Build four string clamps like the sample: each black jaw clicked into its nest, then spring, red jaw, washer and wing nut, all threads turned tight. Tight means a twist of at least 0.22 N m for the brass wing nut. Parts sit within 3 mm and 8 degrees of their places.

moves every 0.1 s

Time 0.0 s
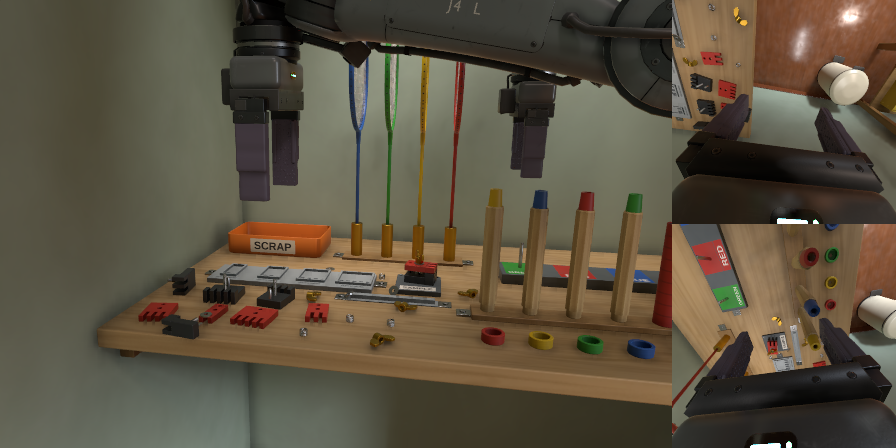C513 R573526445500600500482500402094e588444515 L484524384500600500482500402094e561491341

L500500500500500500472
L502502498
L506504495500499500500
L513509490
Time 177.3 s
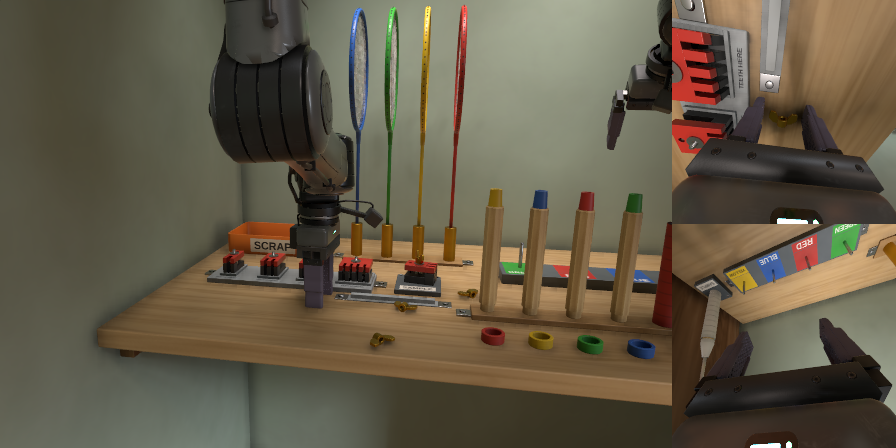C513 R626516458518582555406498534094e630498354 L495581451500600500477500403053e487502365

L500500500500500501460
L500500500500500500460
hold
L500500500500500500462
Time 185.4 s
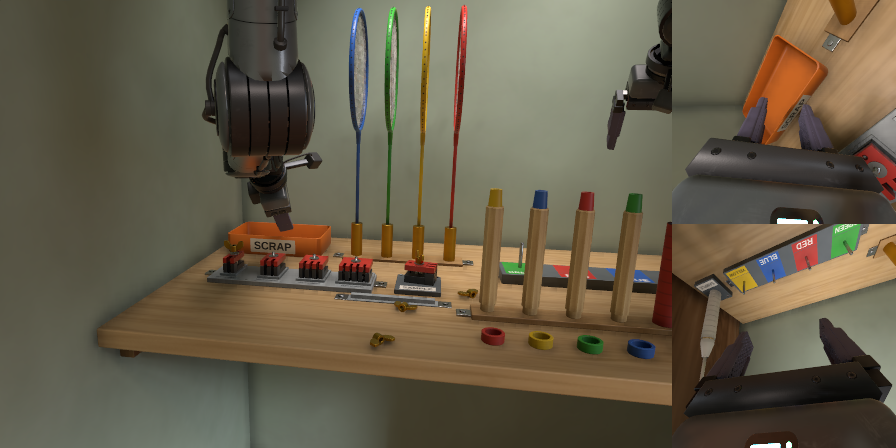C513 R626516458518582555406498534094e630498354 L474558509510571570515568428046e482502384

L488498488479508521500e496499512
L484495482479505516500e495498510
L484492478479503511500e493498510
L487490475479501508500e492499509
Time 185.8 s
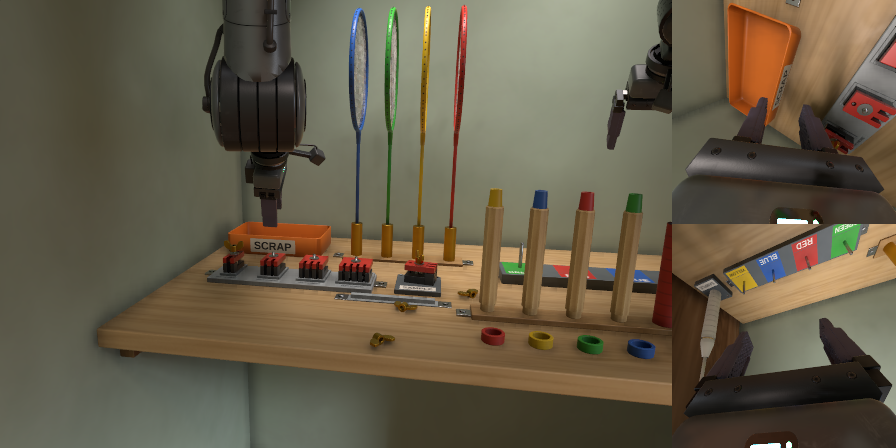C513 R626516458518582555406498534094e631498354 L468556502495590544493543410046e480501388

L491488474480500504500e492499508
L496487474482500501500e493498507
L500487475484500499500e493498507
L505487477486500497500e494498506
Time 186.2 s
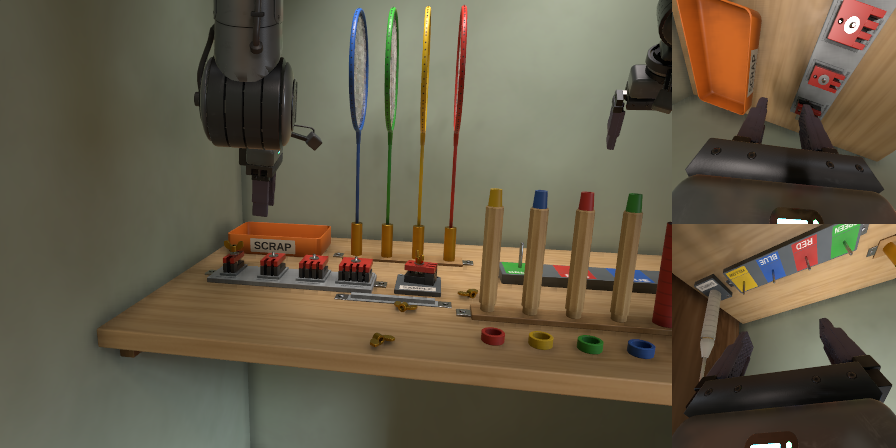C513 R626516458518582555406498534094e630498354 L467550491492598518491517402046e477501391

L506488480488501496500e494498505
L507489484490501496500
L507491487492500496500
L505493490495500497500
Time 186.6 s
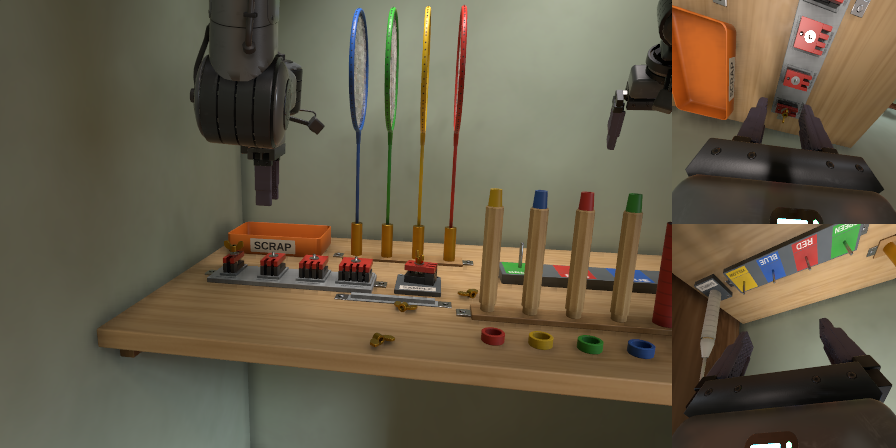C513 R626516458518582555406498534094e631498354 L470545483498600503490503401046e476500393

L503497494497500498500
L502499497e496499503
Le496499502
hold
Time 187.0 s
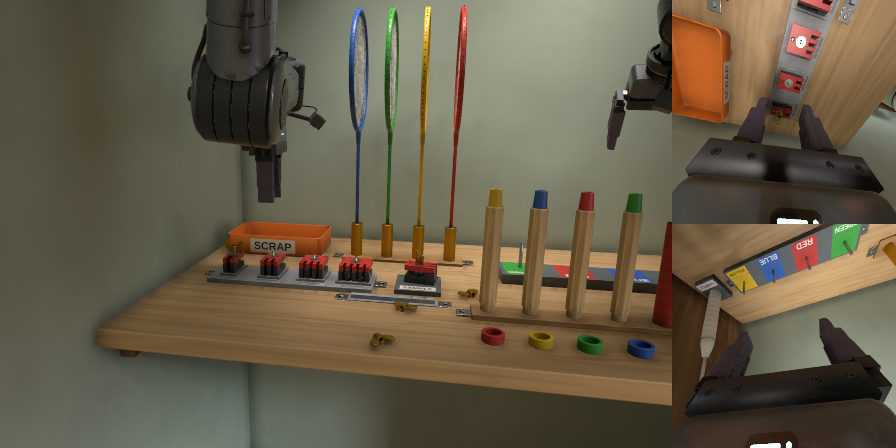C513 R626516458518582555406498534094e631498354 L471544482500600500490500400046e475500394

hold
L498501500
L493506501
L486512503499501500500
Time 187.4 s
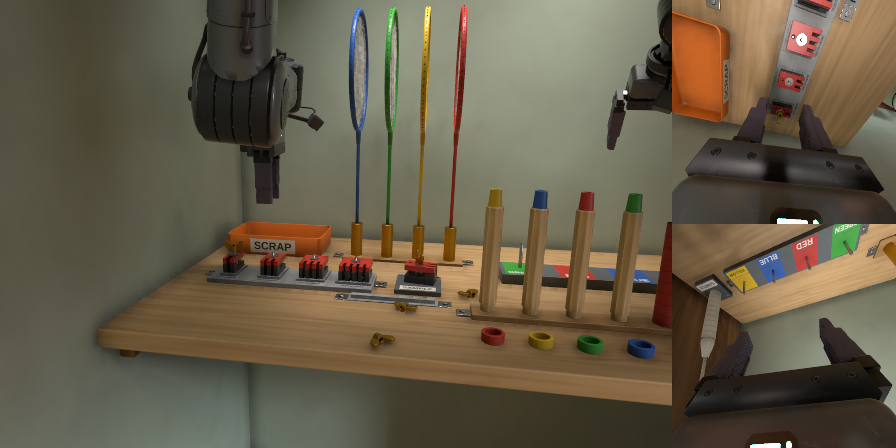C513 R626516458518582555406498534094e631498354 L469545482500600500490500400046e475500394

L477518504
L470523506
L471526506
L475526504
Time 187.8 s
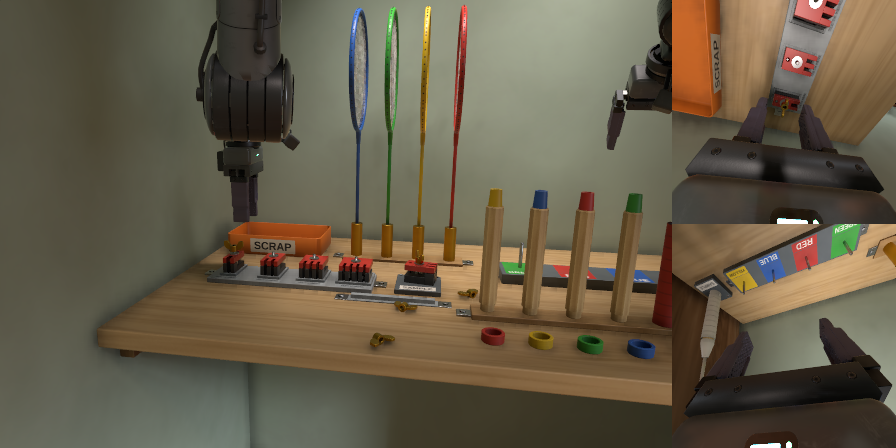C513 R626516458518582555406498534094e631498354 L458555484500600499489499401046e477499398

L484520502
L493514501
L498507501
hold
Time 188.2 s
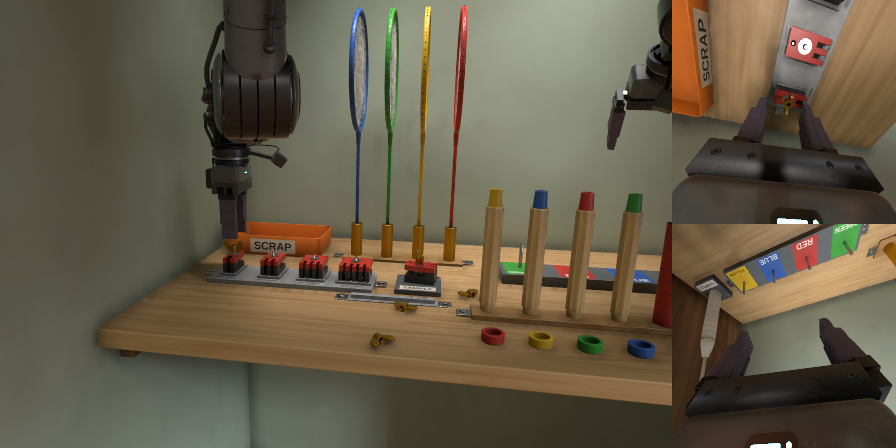C513 R626516458518582555406498534094e631498354 L453562485500600499489499401046e478499400

L500500500
hold
L500501500
L500505500
L500510500
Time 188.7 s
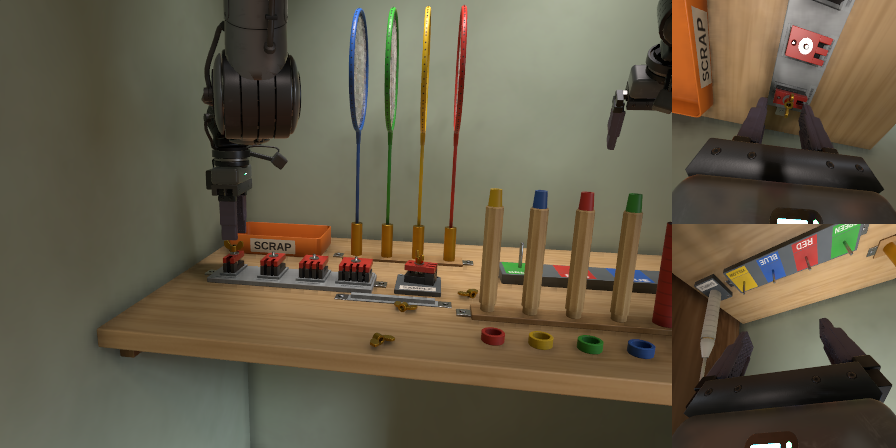C513 R626516458518582555406498534094e631498354 L453563485500600499489499401046e478499400

L500512501
L499511501
L494508502501499500500
L489505503
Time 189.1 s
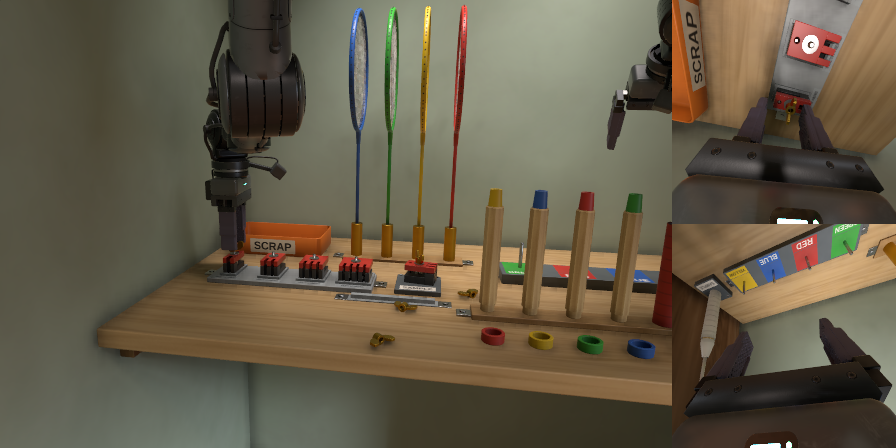C513 R626516458518582555406498534094e631498354 L453567485500600499489499401046e479498401

L486502504
L486500507
L493500517
L501500525
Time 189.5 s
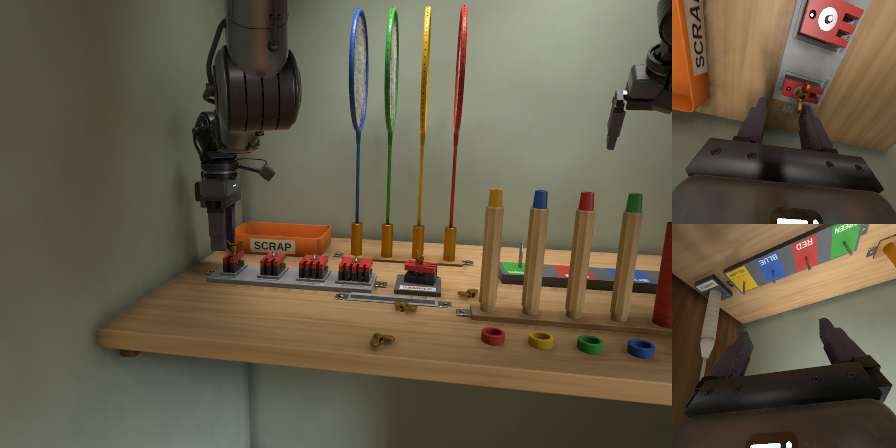C513 R626517458518582554406498534094e631498354 L447568489500600500490500400046e477496407

L509499519
L515499509500500501500
L522501500
L526501497
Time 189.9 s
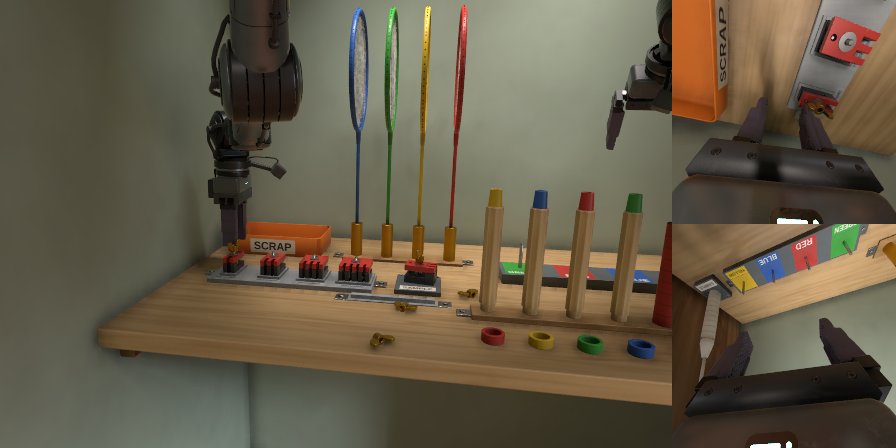C513 R626517458518582555406498534094e631498354 L452568494499600500490500401046e478495411

L525501496
L518501494
L506500483
L498500474
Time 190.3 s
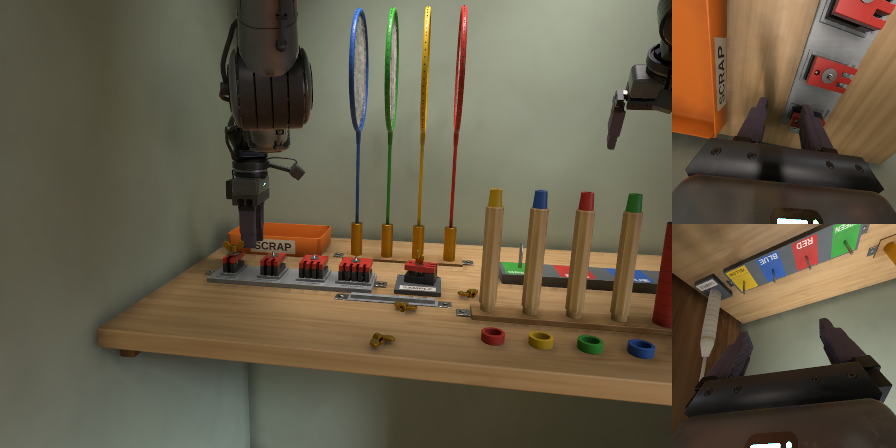C513 R626516458518582555406498534094e631498354 L461568491499600500490500401045e481497405

L490501479
L485501490
L479500500
L474499503
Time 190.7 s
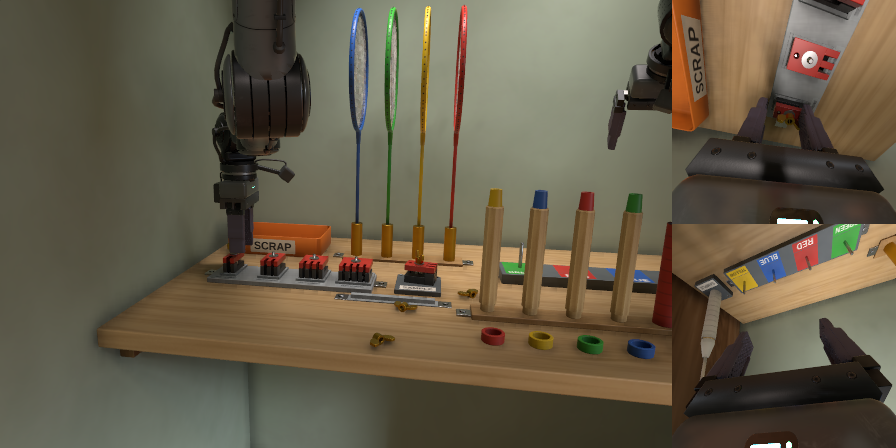C513 R626516458518582555406498534094e631498354 L455568486500600500490500400046e480498401

L474499504
L481499507
L493501517
L502500526
